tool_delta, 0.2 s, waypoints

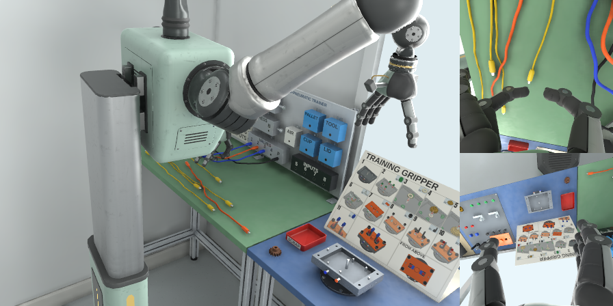R 406 370 976, 0 100 0, -49 0 87, 126, tips 0 -75 145, 23 74 147, 0 74 147, -23 74 147. L 3 762 1562, 1 99 -10, 71 6 71, 21, tips 0 20 129, 23 -102 129, 0 -19 130, -23 -102 129. Base. Camera 1707, 3 42 91, 100 -6 0

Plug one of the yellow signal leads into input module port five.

R500500500500500500500i500500500m500500500 L503492528502503515501t500500500i500500500m500500500r500500500 B500500500
